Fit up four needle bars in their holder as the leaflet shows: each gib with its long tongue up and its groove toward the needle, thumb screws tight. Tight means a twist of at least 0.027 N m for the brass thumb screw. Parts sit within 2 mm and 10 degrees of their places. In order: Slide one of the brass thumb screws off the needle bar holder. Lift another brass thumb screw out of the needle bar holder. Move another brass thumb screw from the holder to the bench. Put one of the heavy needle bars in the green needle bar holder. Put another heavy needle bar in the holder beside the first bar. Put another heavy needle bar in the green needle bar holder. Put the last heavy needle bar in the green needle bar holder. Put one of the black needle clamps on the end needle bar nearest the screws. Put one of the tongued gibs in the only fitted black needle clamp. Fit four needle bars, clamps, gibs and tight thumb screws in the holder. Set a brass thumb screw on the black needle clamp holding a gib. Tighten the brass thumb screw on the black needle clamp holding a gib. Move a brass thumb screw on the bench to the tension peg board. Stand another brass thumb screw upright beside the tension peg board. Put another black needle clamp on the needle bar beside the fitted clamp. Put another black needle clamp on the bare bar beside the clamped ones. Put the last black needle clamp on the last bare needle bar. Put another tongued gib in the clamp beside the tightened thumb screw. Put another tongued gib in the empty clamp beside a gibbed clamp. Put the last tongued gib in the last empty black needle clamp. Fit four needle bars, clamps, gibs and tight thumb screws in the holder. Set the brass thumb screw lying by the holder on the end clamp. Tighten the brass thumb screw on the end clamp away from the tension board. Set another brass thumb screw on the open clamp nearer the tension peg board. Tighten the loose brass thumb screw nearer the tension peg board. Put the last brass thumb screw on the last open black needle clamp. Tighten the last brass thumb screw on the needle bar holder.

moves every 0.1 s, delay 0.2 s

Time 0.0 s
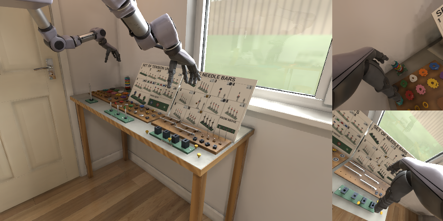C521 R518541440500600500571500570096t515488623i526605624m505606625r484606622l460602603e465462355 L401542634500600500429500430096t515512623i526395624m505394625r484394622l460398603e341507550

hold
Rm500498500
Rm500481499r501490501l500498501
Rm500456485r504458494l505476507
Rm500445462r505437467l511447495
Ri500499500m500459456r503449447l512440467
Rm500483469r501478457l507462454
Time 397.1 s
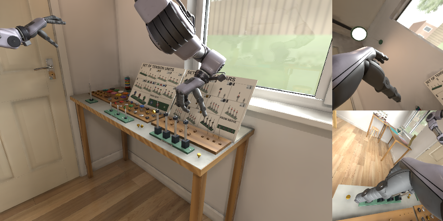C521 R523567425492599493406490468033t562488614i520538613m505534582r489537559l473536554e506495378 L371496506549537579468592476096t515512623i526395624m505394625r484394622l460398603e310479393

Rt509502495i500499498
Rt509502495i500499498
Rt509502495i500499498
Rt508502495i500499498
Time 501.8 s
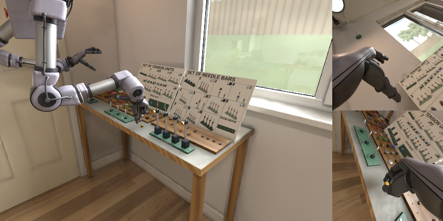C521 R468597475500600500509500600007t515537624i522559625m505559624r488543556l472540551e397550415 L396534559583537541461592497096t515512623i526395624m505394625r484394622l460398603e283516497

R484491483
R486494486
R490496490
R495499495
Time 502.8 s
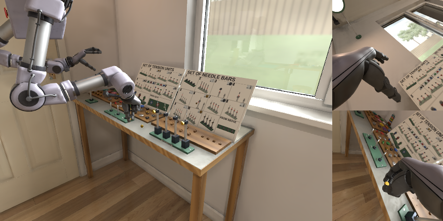C521 R460592467500600500509500600007t515537624i522559625m505559624r488543556l472540551e390546405 L395534559583537541461592497096t515512623i526395624m505394625r484394622l460398603e283516497

B513477478
B510482483
hold
hold
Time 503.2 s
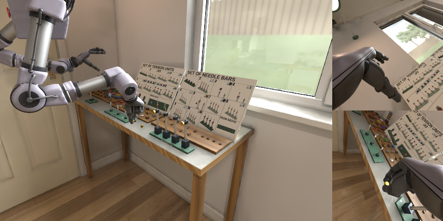C521 R466592460500600500513500599007t515537624i522559625m505559624r488543556l472540551e393546402 L405534556585537537461592499096t515512623i526395624m505394625r484394622l460398603e290516497

hold
hold
hold
hold
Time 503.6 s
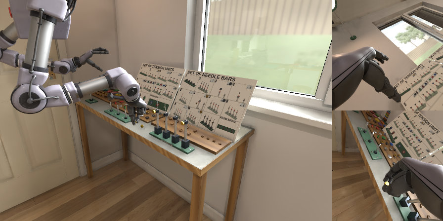C521 R467592459500600500514500599007t515537624i522559625m505559624r488543556l472540551e394546401 L408534554585537537460592499096t515512623i526395624m505394625r484394622l460398603e292516497

R502501494499500498500
R505502485497501494500
R510504473495501490500
R514505464493501485500
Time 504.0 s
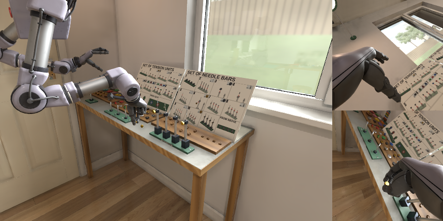C521 R468592458501600500514500599007t515537624i522559625m505559624r488543556l472540551e394546400 L408534554585537537461592499096t515512623i526395624m505394625r484394622l460398603e292516497

R519504454491500480500
R522503448489498476500
R526500445488493472500
R528496448488488469500
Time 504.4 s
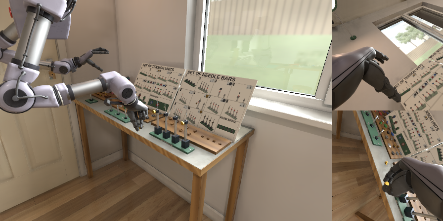C521 R474594443520597490516507598007t515537624i522559625m505559624r488543556l472540551e392540386 L408534554585537536461592499096t515512623i526395624m505394625r484394622l460398603e292516497

R528491456489483467500
R528487468491478466500
R527483485495475466500
R526482497498474468500
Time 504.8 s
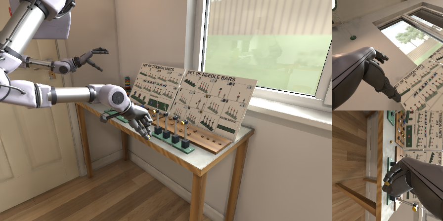C521 R487592421560578481506519598007t515537624i522559625m505559624r488543556l472540551e394526364 L408534554586537536461592499096t515512623i526395624m505394625r484394622l460398603e292516497

R515487503500478477500
R504492505500482485500
R499495505500486489500
R499495505500487491500
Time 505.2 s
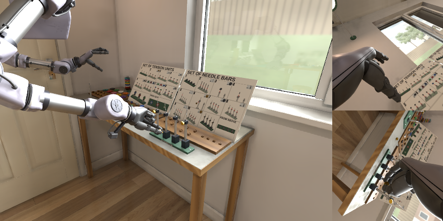C521 R498584419589545505482526595007t515537624i522559625m505559624r488543556l472540551e401517353 L408534554585537536461592499096t515512623i526395624m505394625r484394622l460398603e292516497

R500495505500487491500
R497496504499487493500
R494499503498490496500t501509498i500494498m500496499
hold
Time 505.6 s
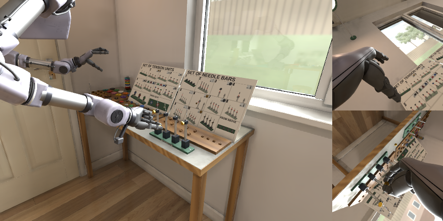C521 R497581422592532523467530590007t515537624i522559625m505559624r488543556l472540551e408511347 L408534554585537536461592499096t515512623i526395624m505394625r484394622l460398603e292516497

R498501501
Rt501508497i500495498m500497498
Rt501506498i500496499m500498499
Rt500505498i500497499
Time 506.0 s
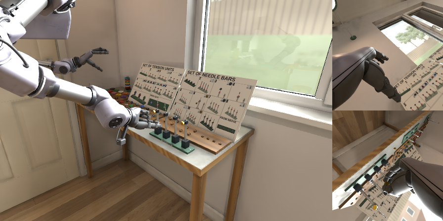C521 R496581423591529530461532586007t515537624i522559625m505559625r488543556l472540551e416505343 L408534554585537536461592499096t515512623i526395624m505394625r484394622l460398603e292516497

Rt500506498
Rt500507498i500496498
Rt501508498i500495499m500496499
R499500502506508499500t501509498
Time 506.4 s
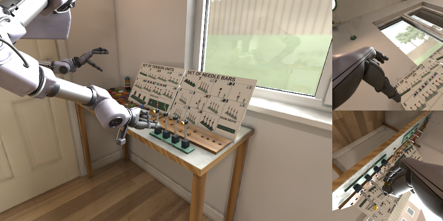C521 R496581423591529530461532586008t514536624i522559625m505559625r488543556l472540551e417505343 L408534554585537536461592499096t515512623i526395624m505394625r484394622l460398603e292516497

R498500505513519497500t501509497i500495498e448535527
R495501508516524495500t501508497i500495498e431544543
R494500510515524494500t501506498i500497499m500498499e434542552
R496498509511520494500e448533551
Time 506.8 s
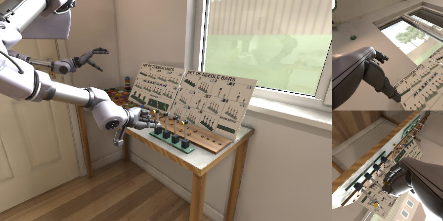C521 R496580423594525521472526593007t514536624i521559625m505559625r488543556l472540551e407512348 L408534554585537537461592499096t515512623i526395624m505394625r484394622l460398603e292516497

R497497508508516494500t501507498i500496498m500497498e456527553
R498497507504511493500i500495498e467521548
R497499509499504493500
R499498508492495493500t501509498m500496499
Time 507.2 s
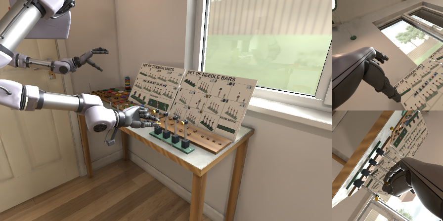C521 R494579426599515496503510599008t515536624i522559625m505559625r488543556l472540551e384526369 L408534554585537537461592499096t515512623i526395624m505394625r484394622l460398603e292516497

R499498506486486493500t501510497
R500498504479477492500i500495499
R501498503473470492500t501509497
R504497503468466490500t501508498
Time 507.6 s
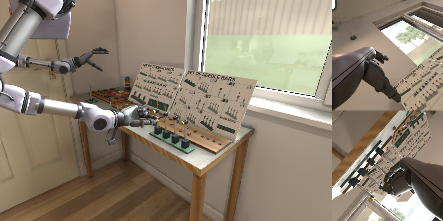C521 R493578429600505500499519598007t515536624i522559624m505559625r488543556l472540551e380530378 L408534554585537537461592499096t515512623i526395624m505394625r484394622l460398603e292516497

R506497503466464489500t501507498i500495498m500497498
R506498503467467488500t501506498i500496498
R507498504470472487500t501505498i500497499m500498499
R507498505476479487500t501506498
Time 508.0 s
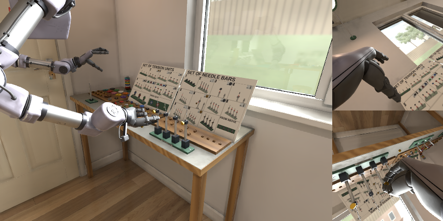C521 R494578433590502543464559572007t515536624i522559625m505559625r488543556l472540551e399522358 L408534554585537536461592499096t515512623i526395624m505394625r484394622l460398603e292516497

R507498505481485488500t501509497i500496499m500497499
R506499505486490489500t501510497i500494498m500496498
R505499505490494489500
R504499505494498491500
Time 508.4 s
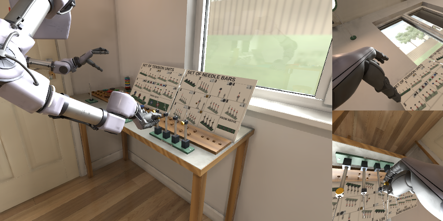C521 R496577435574509567460586532008t515536624i522559625m505559625r488543556l472540551e419513348 L408534554585537536461592499096t515512623i526395624m505394625r484394622l460398603e292516497

R503499505498501493500m500496499
R503500503500501495500
R501500501
hold
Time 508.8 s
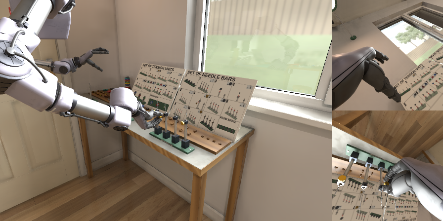C521 R498577437572506569471593522007t515537624i522559625m505559624r488543556l472540551e422514348 L408534554585537536461592499096t515512623i526395624m505394625r484394622l460398603e292516497

hold
hold
R501501501t500508497
R502500502500499500500
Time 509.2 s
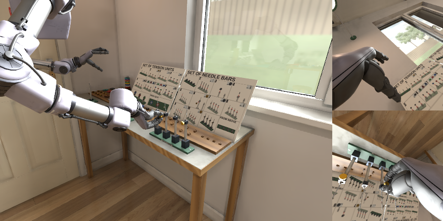C521 R498577437572504569473594522007t515537624i522559625m505559625r488543556l472540551e420515349 L408534554585537536461592499096t515512623i526395624m505394625r484394622l460398603e292516497

R503500503
R503500503
hold
Rt501510497
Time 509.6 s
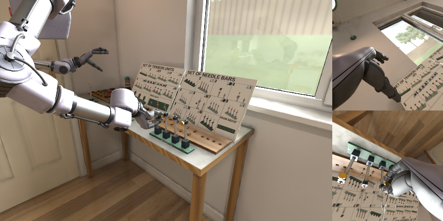C521 R499577438571504570473594522007t514536624i521559625m505559625r488543556l472540551e421516350 L408534554585537536461592499096t515512623i526395624m505394625r484394622l460398603e292516497

hold
hold
R501499501
R502499502
R502499502
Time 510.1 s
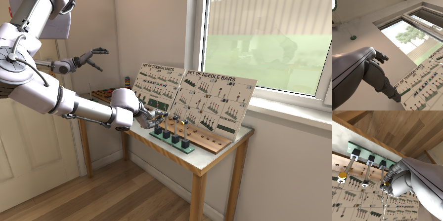C521 R499577439571504570473594522007t514536624i521559625m505559625r488543556l472540551e421516350 L408534554585537536461592499096t515512623i526395624m505394625r484394622l460398603e292516497

R502500502
hold
hold
hold
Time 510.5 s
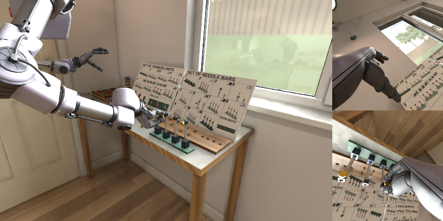C521 R500576439571504570473594522007t514536624i521559625m505559625r488543556l472540551e422517350 L408534554585537536461592499096t515512623i526395624m505394625r484394622l460398603e292516497

R500501500508500508500
R500501500517500517500
R500501500527500527500
R501501499534500535500
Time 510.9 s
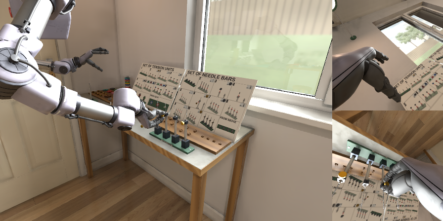C521 R500577440571505570469592525007t514536624i521559624m505559625r488543556l472540551e421518351 L408534554585537536461592499096t515512623i526395624m505394625r484394622l460398603e292516497

R501501499538500538500
R501501500540500539500
R500501501540501540500t502509498m500495498
R500501501539500540500
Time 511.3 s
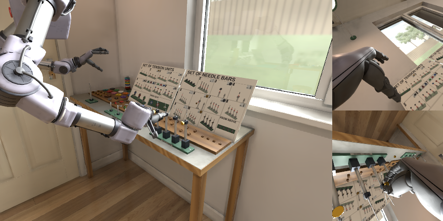C521 R500577439569504572436549559007t514536624i521559624m505559625r488543556l472540551e420525357 L408534554585537536461592499096t515512623i526395624m505394625r484394622l460398603e292516497

R500502501539500540500
R500502502539500540500
R499501502538500540500t501508498i500496499m500496498
R499501502539499541500t501507498i500497499m500497498
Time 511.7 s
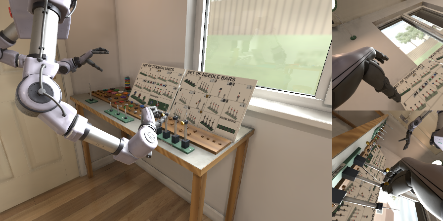C521 R500577439568500573430471565007t515536624i521559624m505559625r488543556l472540551e422538373 L408534554585537537461592499096t515512623i526395624m505394625r484394622l460398603e292516497

R498501502539500540500
R498501503539500540500t501506498i500497499m500498499
R498501502539500540500r500500501l500500501
R499500502539500540500
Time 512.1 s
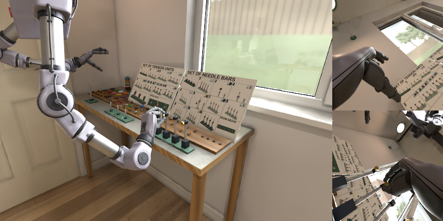C521 R500577439569498573465411530008t515536624i522559625m505559624r488543556l472540551e420547390 L408534554585537537461592499096t515512623i526395624m505394625r484394622l460398603e292516497

R499500502538500540500t501507498m500497499
R498500502539500540500t501508498
R498500501539500540500i500496499m500496499r500500499l500500499
R498499501539500541500
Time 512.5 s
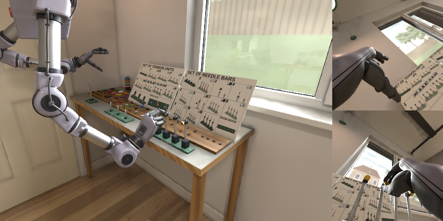C521 R500577440571496571520405474008t515536624i522559625m505559625r488543557l472540552e408549400 L408534554585537537461592499096t515512623i526395624m505394625r484394622l460398603e292516497

R499499500538500540500t500507498m500496498
R499499500536501537500t500505498i500496499m500497498
R499499501530500532500i500497499
R499499501524499525500m500498499r500500501l500500501
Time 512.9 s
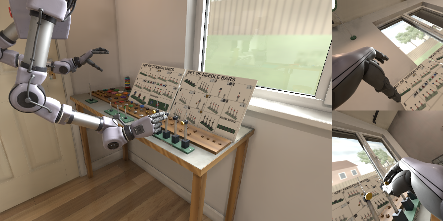C521 R500577440573496568561457433008t515536624i522559625m505559625r488543556l472540551e390545401 L408534554585537536461592499096t515512623i526395624m505394625r484394622l460398603e292516497

R499499500520499521500t500506498i500496499m500497499
R500499500519500520500t500509498i500495499m500496499
R500499500520499521500t500510497m500496498
R501499500521499522500t501509497r500500499l500500499
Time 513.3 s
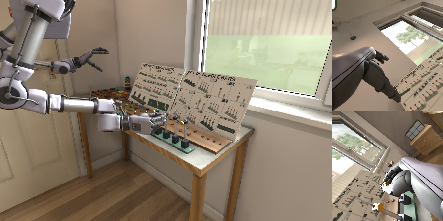C521 R500577440574498567567510426008t515536624i522559625m505559625r488543557l472540551e384540393 L408534554585537536461592499096t515512623i526395624m505394625r484394622l460398603e292516497

R501500499521499523500t501507498i500496499
R500500499521499523500t501506499i500497499m500497499
R501500499520499522500
R501500498516499518500t501506498
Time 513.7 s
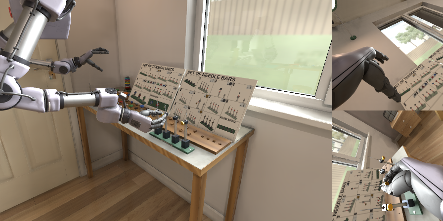C521 R500576440574499567558551436007t514536624i521559625m505559624r488543556l472540551e394535375 L408534554585537536461592499096t515512623i526395624m505394625r484394622l460398603e292516497

R501501498509500510500t501505498i500498499m500498499r500500501l500500501
Rt501503498i500499499r500499502l500499502
Rt501504499r500499503
Rt501506498i500497499m500497499
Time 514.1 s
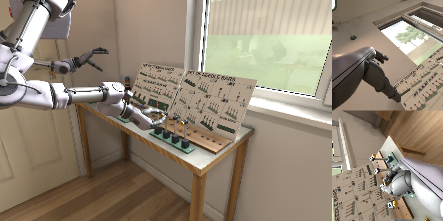C521 R500576440574501568543576452008t514536624i522559625m505559625r488543556l472540551e406529362 L408534554585537536461592499096t515512623i526395624m505394625r484394622l460398603e292516497

Rt501510497i500495498m500496498r500501500
Rt501510497i500495499m500495498r500501498l500501499
hold
Rt501506498i500497499m500497499r500500499
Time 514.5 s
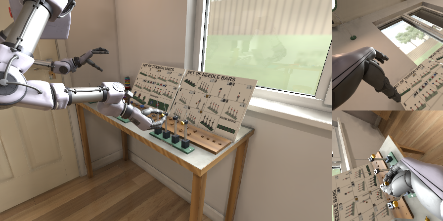C521 R500576440574501568543576452008t515536624i522559624m505559625r488542559l473539553e406529362 L408534554585537536461592499096t515512623i526395624m505394625r484394622l460398603e292516497

Rt500501500i500499500m500499500r500500501l500499501
Rt500499500i500500499m500501500
Ri500501500
Rt500499500i500501500m500501500
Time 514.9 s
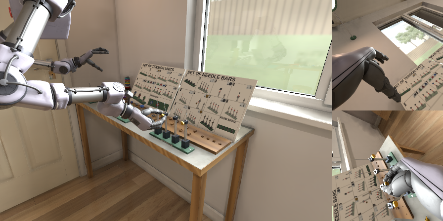C521 R500576440574502568543576452008t515536624i522559625m505559625r488543557l472540552e406529362 L408534554585537536461592499096t515512623i526395624m505394625r484394622l460398603e292516497

Ri500502500m500502500
Rt500497500i500503500m500503500
Rt500498500
Rt500497500r500499502l500500502
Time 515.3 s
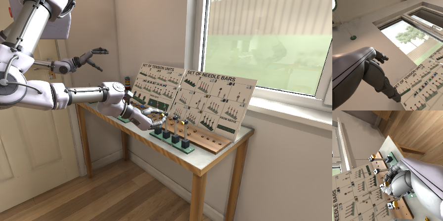C521 R500576440574502568543576452012t515534624i522561625m505561625r488543558l473539553e406529362 L408534554585537536461592499096t515512623i526395624m505394625r484394622l460398603e292516497

Rt500497500r500499504l500499504
R500500500498500498500m500501500r500499505l500499505
R500500500491499491500r500499505l500499504
R500501500484499483500i500501500r500499504
R499501500480500478500r500499503
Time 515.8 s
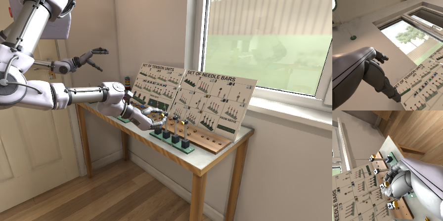C521 R500576440574501568543576451018t514530624i522563625m505563625r488542562l473538557e406529363 L408534554585537536461592499096t515512623i526395624m505394625r484394622l460398603e292516497

R499501500478500477500l500500501
R500500500477500477500
R500500500478500477500
R499500500480500479500
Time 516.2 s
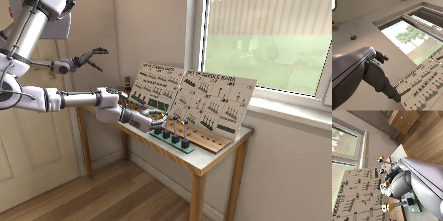C521 R500577440573500568561545435019t514530624i522564625m505564625r489540566l473538559e393535375 L408534554585537537461592499096t515512623i526395624m505394625r484394622l460398603e292516497

R499501500480500480500
R500500500480500479500
R500499500476500475500
R500499501471500470500
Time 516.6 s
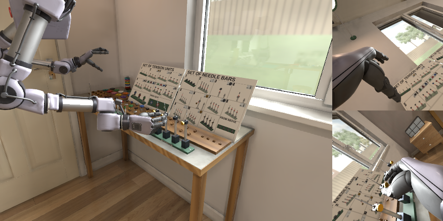C521 R500577439572500569569503428019t514530624i522564625m505564625r489540566l473538559e385539392 L408534554585537537461592499096t515512623i526395624m505394625r484394622l460398603e292516497

R499499502467499465500
R499500502463499461500
R500500501462499460500
R500501501462500460500
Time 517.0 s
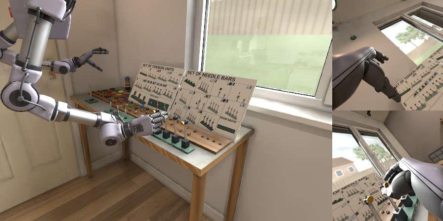C521 R499577440571500570560448439019t514530624i522564625m505564625r489540566l473538559e391544399 L408534554585537537461592499096t515512623i526395624m505394625r484394622l460398603e292516497

R500501500462500460500
R501501499462499460500
R501501499462499460500
R501501499461499459500
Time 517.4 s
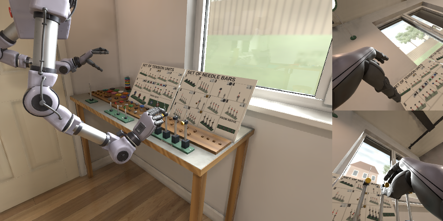C521 R499577440572501570516402485019t514530624i522564625m505564625r489540566l473538559e407548397 L408534554585537536461592499096t515512623i526395624m505394625r484394622l460398603e292516497

R501501499462499460500
R501501498461499460500
R501500497461499460500
R501500498461499460500
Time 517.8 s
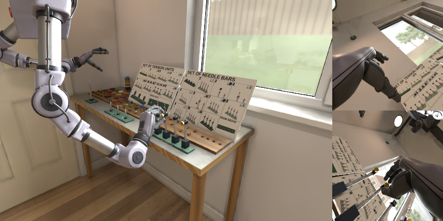C521 R499577440571500570461417539019t514530624i522564625m505564625r489540566l473538559e418545388 L408534554585537536461592499096t515512623i526395624m505394625r484394622l460398603e292516497

R501500498461500460500
R501499498461500460500
R500499498461499460500
R501499499461499460500
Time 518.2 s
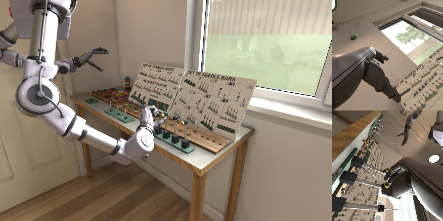C521 R500578440571500570431482570019t514530624i522564625m505564625r489540566l473538559e419537371 L408534554585537536461592499096t515512623i526395624m505394625r484394622l460398603e292516497

R501499499461500460500
R500499499461500460500
R499498499465500464500
R500498499474500473500
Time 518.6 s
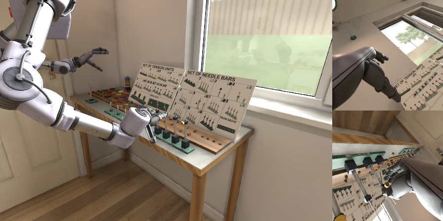C521 R500578439571500570443558558019t514530624i522564625m505564625r489540566l473538559e418525357 L408534554585537536461592499096t515512623i526395624m505394625r484394622l460398603e292516497

R501498500483500483500
hold
R500500500
hold
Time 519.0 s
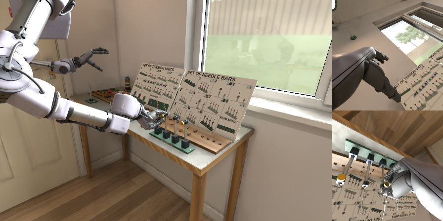C521 R500577439571499570475593526019t514530624i522564625m505564625r489540566l473538559e417520353 L408534554585537536461592499096t515512623i526395624m505394625r484394622l460398603e292516497

hold
Rt501503500i500499500m500498500
Rt501505500i500497500m500496500
hold
Rt500504500i500497500m500496500
